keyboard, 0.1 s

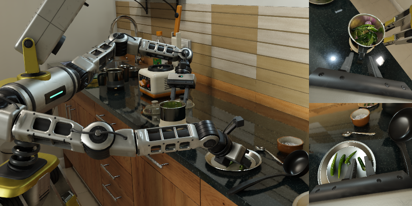R 249 525 1083, 60 64 48, 62 0 -78, 23. L 77 456 1500, -19 81 -56, -95 0 32, 41. Camera 545, -1 29 96, 100 4 0

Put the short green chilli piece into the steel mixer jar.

-
